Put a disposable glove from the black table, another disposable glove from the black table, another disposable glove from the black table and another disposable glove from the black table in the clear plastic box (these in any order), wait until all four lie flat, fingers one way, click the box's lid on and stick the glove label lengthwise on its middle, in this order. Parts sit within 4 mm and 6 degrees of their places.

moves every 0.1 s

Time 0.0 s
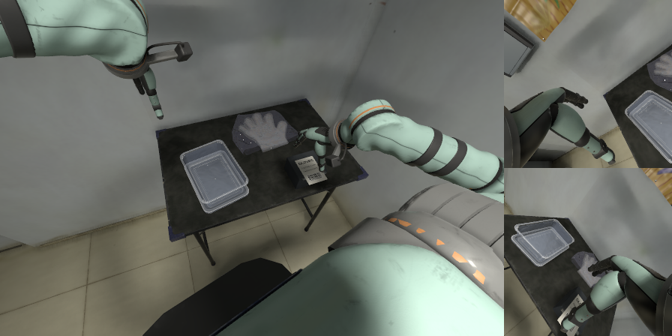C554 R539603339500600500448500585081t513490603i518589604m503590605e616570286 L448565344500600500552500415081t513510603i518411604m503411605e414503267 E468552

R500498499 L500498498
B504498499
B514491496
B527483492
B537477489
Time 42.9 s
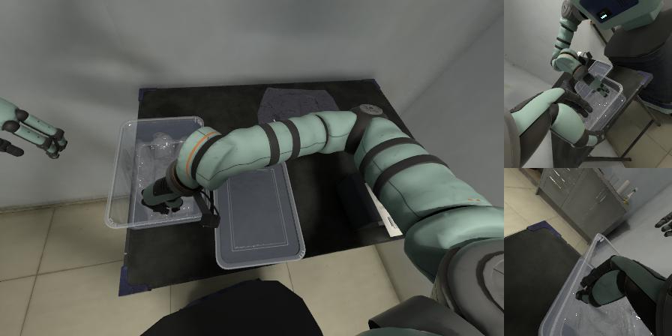C560 R466605288500600500400500497001t513529605i518542605m503543606e558567315 L425567296500600500400500494037t513485604i517436605m504436605e373527230 E480544

R503498499500507500500
R503498499500507500500
hold
hold
hold
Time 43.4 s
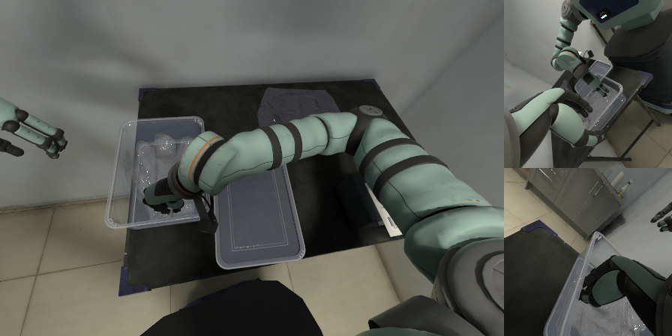C560 R467605288500600500400500504001t513529605i518542605m503543606e558567314 L425567296500600500400500494037t513485604i517436605m504436605e373527230 E480544

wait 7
Rt500506498 Lt500503501i501497501m500497500
Rt500498500i500505501m500507501 Lt500509501i501491501m500491500
Rt500484501i500521502m500519501 Lt500511500i500489500m500488500
Rt500475500i500531500m501527500
Rt500477499
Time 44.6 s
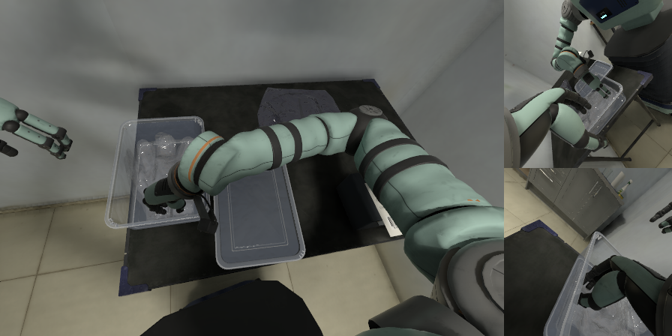C560 R467605288500600500400500504019t513522605i518553607m503554606e558567314 L425567296500600500400500494054t513494605i518427606m504427606e373527230 E480544

Ri499517498m501517499
Rt500493499
Rt500497500
Ri500501500
hold
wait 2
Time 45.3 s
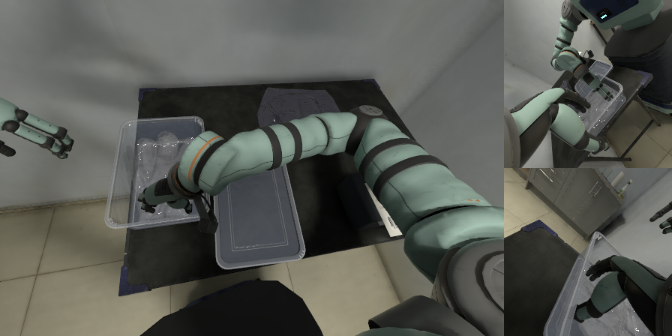C560 R467605288500600500400500504060t513503605i518576605m504575606e558567314 L425567296500600500400500494060t513496604i517425605m504424605e373527230 E480544

L503499498
L511500494
L521501490500501500500
L533503484
R501497500 L542504480500501500500
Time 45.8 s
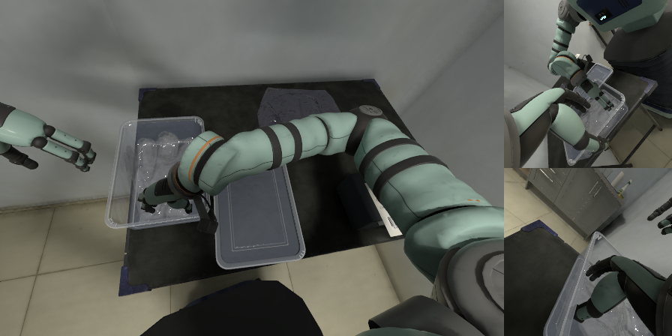C560 R467605288500600500400500504060t513503605i518576605m504575605e558567314 L434569292500600500400500495060t513497604i517425605m504424605e373527231 E480544

R500487500 L545504478
R500474501 L546505477500501499500e505499513
R499460502 L546505477500502499500
R499451503 L546504477
R504453508e502469507 L545505478
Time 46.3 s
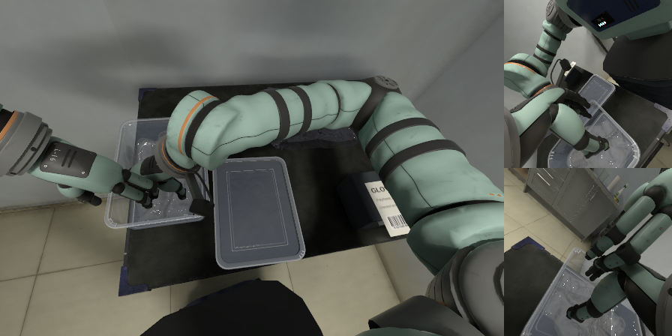C560 R466586290500600500400500504060t513503605i518576605m504575605e556554318 L461572278499600500400499497060t513497604i517425605m504424605e377527239 E480544

R511462514500499500500 L546505478500501499500
R522477525500498500500 L547505477
R532490534500498500500 L547505477500501500500
R538497538500498500500 L547505478500502500500
R539500539500497500500 L546505478
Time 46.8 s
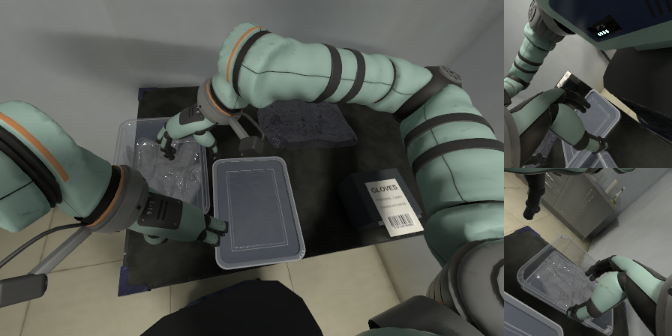C560 R481577306499600500400499500060t513503605i518576605m504575605e574547317 L486576266499600500400499500060t513497604i517425605m504424605e389525257 E480544

R538501539500497500500 L545505477500501499500
R538501539500498499500 L545505477
R537504537500498499500e527505487 L542510480500501499500
R534510532501498500500 L537517484
R527524522 L531527491
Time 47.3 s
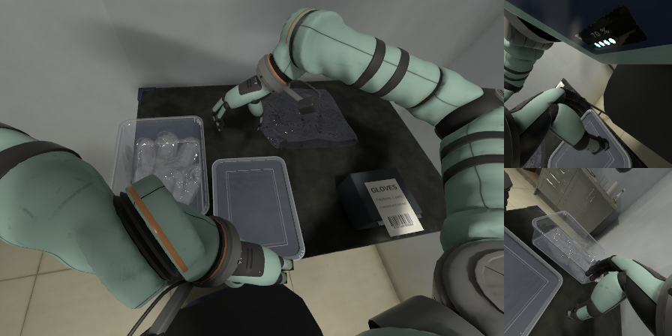C560 R501582326499600500400499496060t513503605i518576605m504575605e592549309 L508583256499600499400499501060t513497604i517425605m504424605e413526275 E480544

R520534512500499499500 L524534496501500499500
R513533505 L517532498
R508526501501500499500 L511524500
R503513498 L505512500
L501503499
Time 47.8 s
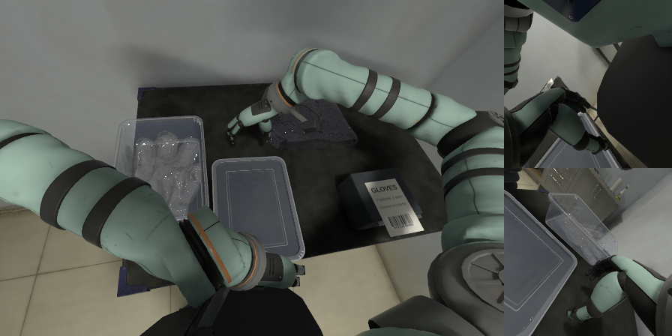C560 R507596329500600500400500495060t513503605i518576605m504575605e597556304 L515596255500600500400500501060t513497604i517425605m504424605e424540279 E480544

hold
hold
L500499499
R500499499
R500503499 L500503499
R499511499 L499511499
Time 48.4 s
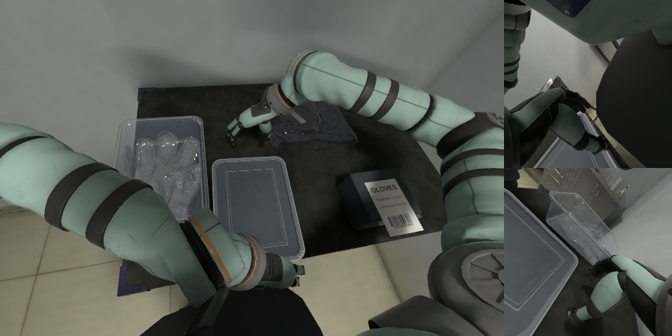C560 R507598329500600500400500495060t513503605i518576605m504575605e597556304 L515598256500600500400500501060t513497604i517425605m504424605e424541280 E480544

R498517499 L499517500
R499518498 L499518501
R500516497 L499516501
R500512496 L499512500
R500507495 L499507502
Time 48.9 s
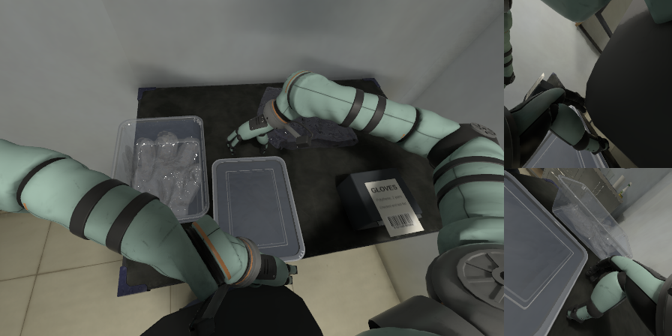C560 R507607328500600500400500495060t513503605i518576605m504575605e597562303 L515607256500600500400500501060t513497604i517425605m504424605e423550278 E480544

R500501494 L499502504
R500499493 L499499505
R500499493m500501500 L499499505
R500499494 L499499504
R500499496 L499499503
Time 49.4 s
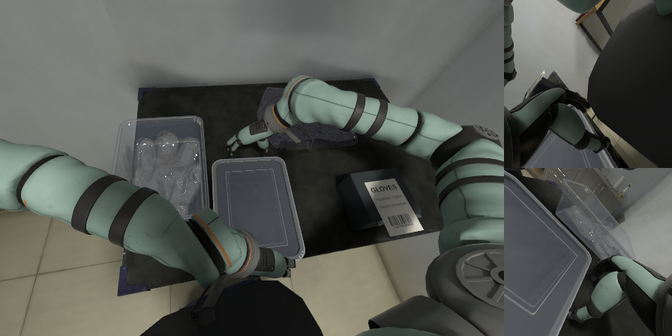C560 R507607325500600500400500495060t511503604i517576605m504576605e598562302 L515607259500600500400500501060t516496604i517425605m504424606e422549278 E480544

R500496497 L499496502t496501500m499501500
R500491498 L500491501t495501500
R500484498500499497500t503500500i501499500 L503484501501499497500t495501500
R501479498501497492500i502499500 L508479501502497492500t494501500
R500476497502495489500t504500500 L510476501502496489500
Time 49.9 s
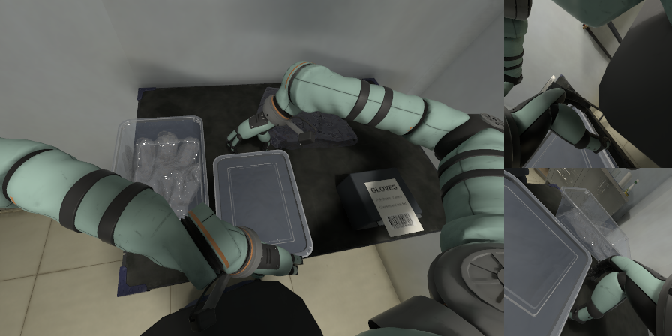C560 R508600325508600502401508492060t510503604i517576605m504576605e597558304 L517600260508600501400508498060t515497605i517425605m504424606e421548278 E480544

R499474497502496489500t505500500 L507475502502496489500m498502499
R500473498501498490500 L505474502502497491500t493501499
R502472498500499493500t505500500i503499500 L505474501502499493500
R505472498500499495500t506500500 L506473501501500495500
R506472498 L507472502501500497500t493500499
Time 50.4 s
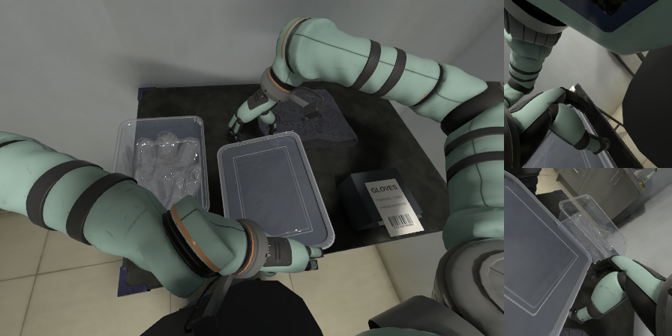C560 R510586326521598504403522490060t511503604i517575605m504576605e593546309 L522586260521598504402521495061t514497604i517425605m504425605e419546278 E480544

R503471498t506500501 L503472502501500498500
R498471498500500499500 L497472502t492500499m498501500
R486476500 L486477504
R472486502500500499500t506500500i503500500 L472485507500500498500
R462493504500500498500 L461492509t492500500m498501501
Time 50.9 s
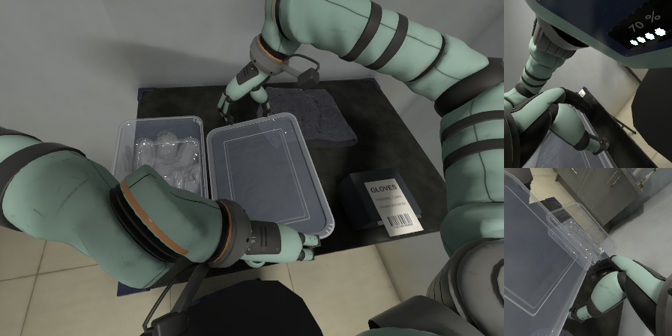C560 R504576328523597504403523490060t512503605i517575605m504576605e586540313 L516576262523597504403523495060t514497604i517425605m503424605e411535275 E480544

R456496505500500498500 L456497510501500498500
R456497506500500498500t507500500 L456498510t491500499
R457497505 L456498510501501499500t491500499m499501500e455499461
R457497505501500499500 L456498510501501498500
R456498505501500499500 L456498510
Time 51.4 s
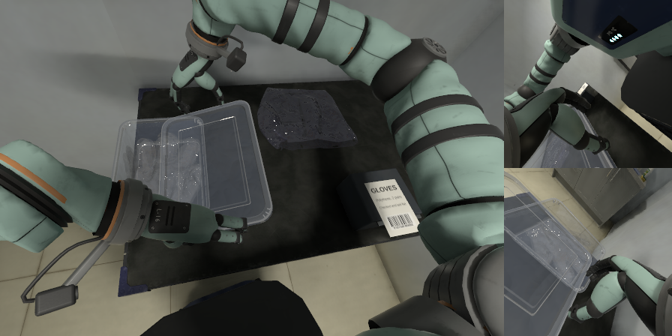C560 R479575333527596504404528490060t512503604i518576605m504576605e561539319 L490575268527596504404528496060t514497604i517425605m503424606e386534256 E480544

R456498505501500499500 L456498511501500499500t491501499
R456498506501500499500i502500501 L456499511501500499500t490501499
R457498505501500499500 L457499511500501499500m499502499
R459498504501500499500t507500500 L460499510500501499500
R469501503 L469501508501500499500t490500499
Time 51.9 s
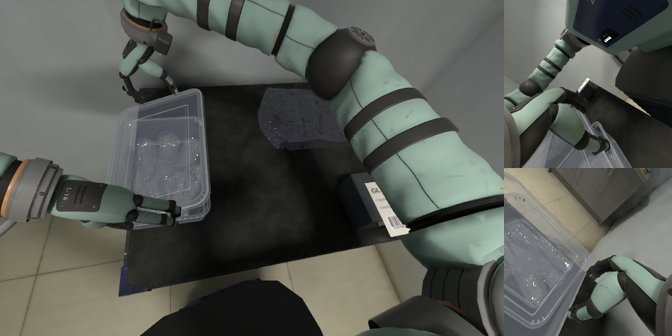C560 R456575339531595504405531491061t512503604i518575606m504576605e535538317 L467575273530595505405531496061t513498604i517425605m503425605e373536232 E480544

R484506500 L483507505
R495507498 L495508503m499500500
Ri502500499
Rt507501500 Lt490499499
R501498496500500500500
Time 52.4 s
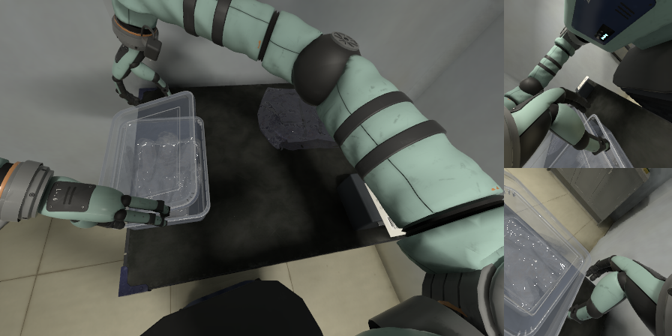C560 R453578339530595505405531491060t512503604i518575605m504576605e529539315 L464578273530595505405531496061t513498605i517425605m504425605e372538228 E480544

hold
Lm498500501
hold
R500500497 L501501503t489499499
R499505497 L501506503m499501500
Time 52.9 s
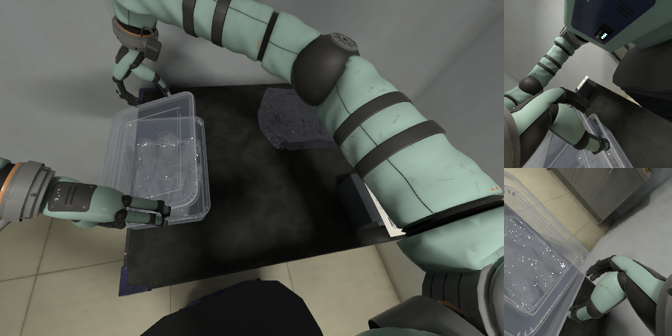C560 R453579339531595505405531491060t512503604i518575605m504576605e529539315 L464579274530595505405531496060t513497605i517425605m503424606e372538228 E480544

R499508497 L500507503
R500506496i502501501 L500505502
R501503496t508501501 L501503502
R501501496 L502501502
R502500496 L503500502
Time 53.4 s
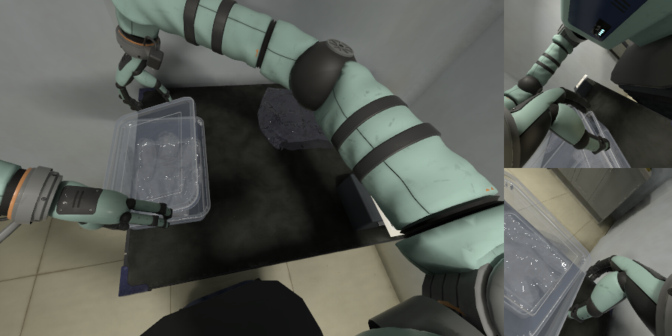C560 R453582339531595505405531491060t512503605i518576606m504576605e529541315 L464582274530595505405531496060t513497605i517425605m503424606e372540229 E480544

R504499496t505500500i502502500 L504499502m499501499
R505498497t502504500i500499500m500499500 L505498502t489499498
R505498497t501503500 L506498503
R505500497499499502500t502503500 L506500502500501502500
R505502498499499505500m500499500 L505503502500501505500
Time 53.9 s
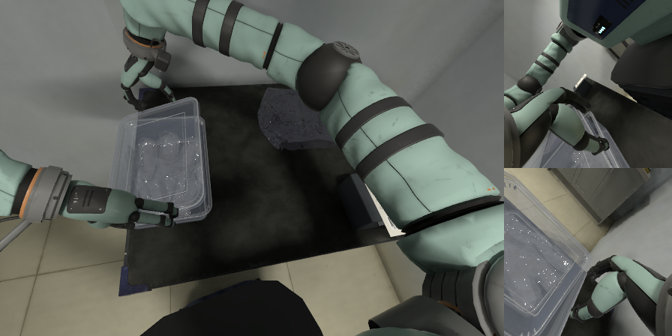C560 R455583340529596505405529490058t509505605i516576606m504575605e532542316 L466583274528596504404529496060t513497604i517425605m503424605e373541231 E480544

R505504498499500508500 L505504502500500508500t489500499
R505505498498500510500 L505505502499500509500
R505506497498500510500i502498500 L505506502499501510500
R504506497498500510500t503501500i502499500 L505507502499501511500
R503506497498499510500t504500500 L504507501499501510500m500500501
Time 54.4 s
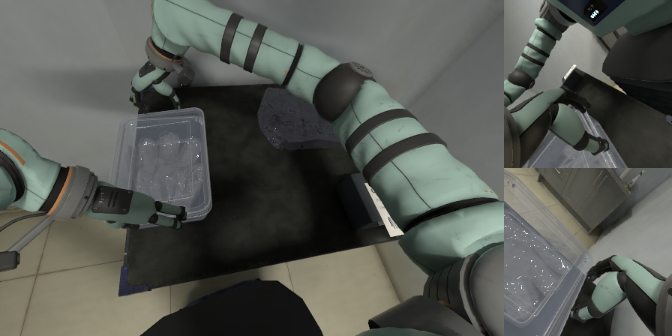C560 R457587340511599503401511491057t509505604i515576605m504575605e541549318 L467587275511599502401511495060t512497604i517425605m503425605e376537240 E480544

R503505497498499509500 L503506501499501508500e509494516
R503504497498499507500 L503504501499501507500
R502503497498499506500t502499500 L503503501500501506500t490500499
R501503499499500504500 L502503500500501504500
R500501501m500501500 L502501498t491500499
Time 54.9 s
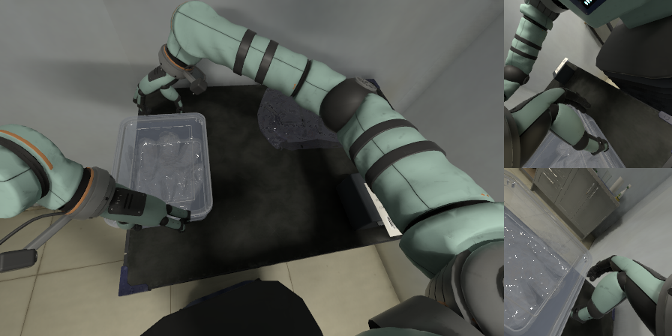C560 R457589340501600501400501490058t509505604i515576605m504575605e546555318 L468590275500600500400500495060t511497604i517425605m503424606e379534246 E480544

R500501503500499501500 L502500495
R500500505 L502499493
R500497504 L502498494t497500499
R500494503t501499500 L502495495t503500500
R501494501 L502494496t508500501
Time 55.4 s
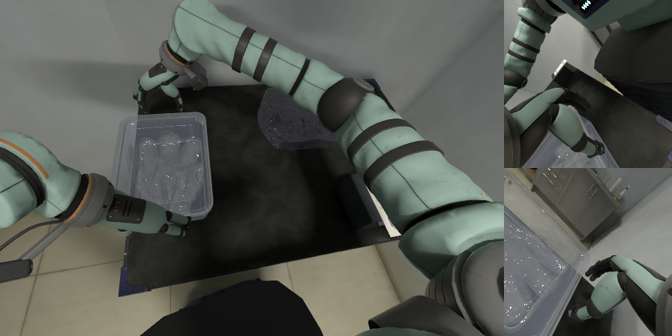C560 R456589343500600500401500490059t512504604i517575606m504575605e545555317 L469589272500600500400500496060t506497603i517425605m503424606e379534245 E480544

Lt508500501
Rt500499500
hold
R500498499
hold
hold
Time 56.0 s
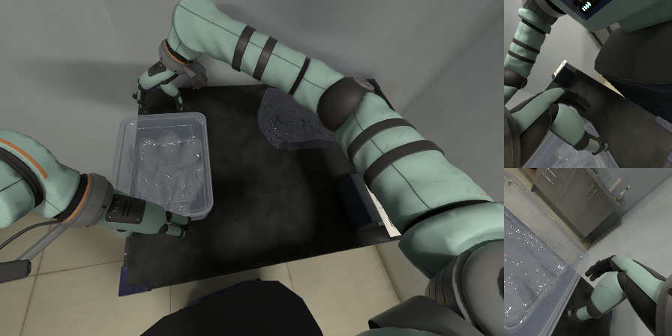C560 R456589343500600500401500490059t513503604i517575606m504575605e545555317 L469589272500600500400500496060t512497604i517425605m503424606e379534245 E480544

hold
hold
R501491496 L501492502
R502485492 L500486506
R504489482 L498489516500499501500
R506496472499499500500 L496496526500498501500
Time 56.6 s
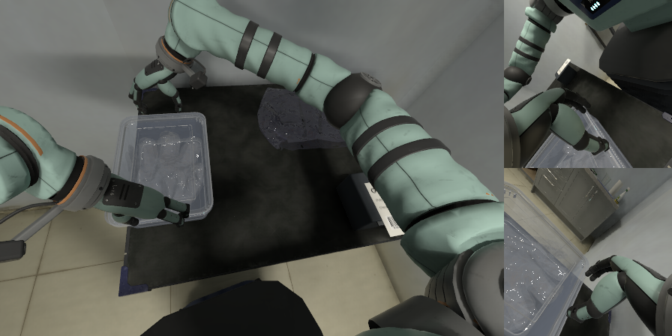C560 R457585337500600501401500489059t513503604i517575606m504575605e547553318 L468585277500600500400500495060t512497604i517425605m503424606e380532246 E480544

R507499469499498500500 L495499530500497500500
R506500469 L494500530
R505502473 L496502525501498500500
R504504480500499500500 L497504518501498500500
R503506489 L499506509
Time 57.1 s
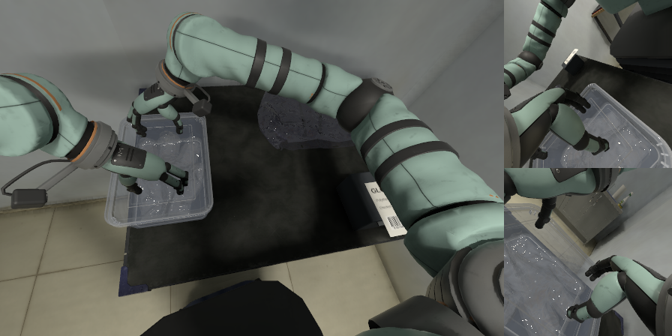C560 R459586324500600501401500488059t513503604i517575606m504575605e553555318 L465586290500600500400500491060t512497604i517425605m503424606e382535250 E480544

R501508496 L500508502
R500508499 L500507500
R500506499 L500507499
Lm500499500
L499507500
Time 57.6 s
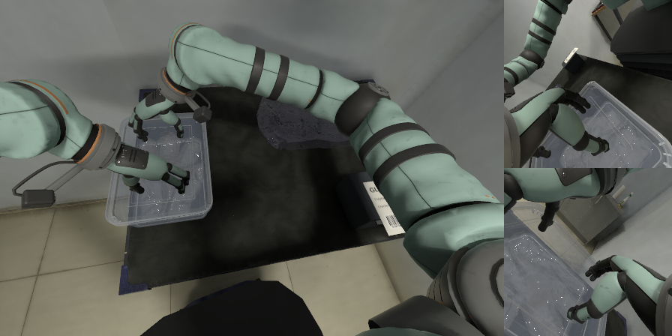C559 R459589324499600501401499487060t512503604i517575605m503575605e553557318 L465589292501600501400501491060t512498604i517425605m503425605e382537252 E480544

R501505501
Rt502500501i501501500 Lt501499501m501498501
R501504501 L499505499
R501495501 L499497499i501499501
R500487504 L500489496t502499500
R498485513 L504487486500501500500t501500500
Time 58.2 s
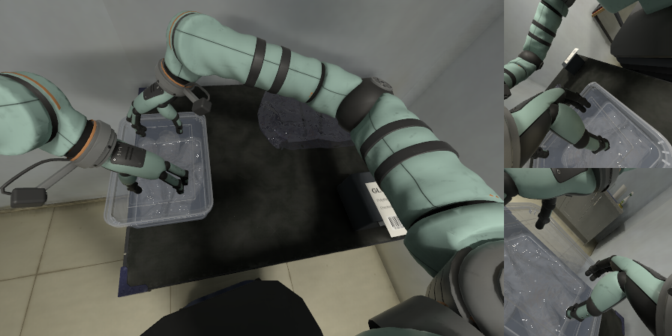C560 R459585325500600500401500487060t513503605i518576606m504576605e553555317 L466585290500600500400500491061t513496605i518423606m504423605e382535250 E480544

R497490522500501500500 L506491474i500501500m500501500
R496495528t499500499 L507496468500502500500t499501500e495493492
R494499530 L507499468500502500500
R495500528500501500500 L506500472500502500500
R496500523 L505500476499502500500
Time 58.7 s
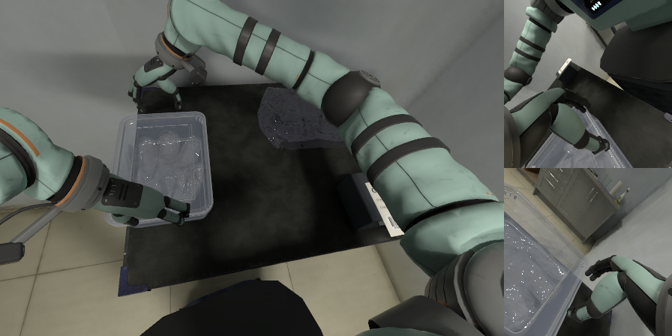C560 R457584339500600499401500488060t513503604i518576606m504576605e546553318 L468584276500600501400500494061t513497605i518425606m504424605e380531246 E480544

R498499513501501501500 L504500486
L502499495
hold
hold
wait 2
R501499500
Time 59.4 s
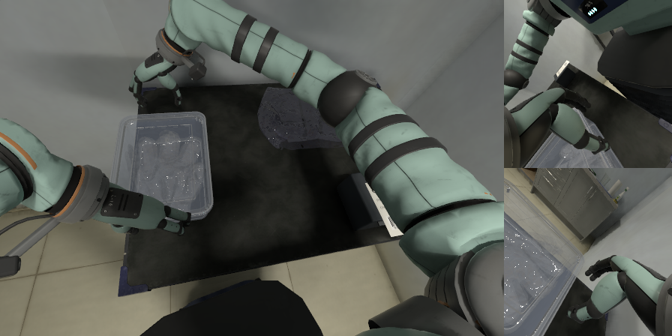C560 R456584343500600500401500489060t512503604i518576606m504576605e545553318 L469585272500600500400500495061t513497605i518425606m504424605e380531245 E480544

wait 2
R501499499
L501499499
hold
R501501499 L501502499
R501507499 L501507499
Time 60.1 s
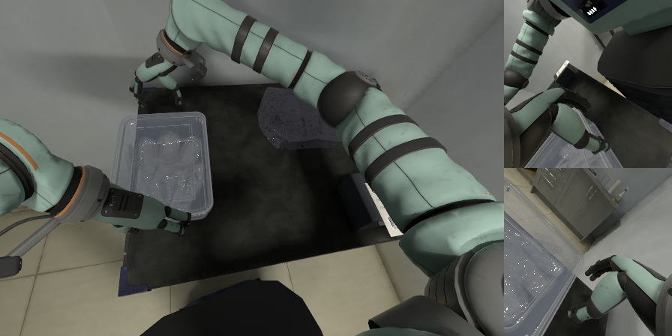C560 R456585343500600500401500489060t512503604i518576606m504576605e545553318 L469585272500600500400500495061t513497605i518425606m504424605e380531245 E480544

R501509499 L501508500
R501507498 L501506500
R502503496 L501504501
R502500494 L500501503
R502499493 L500499505
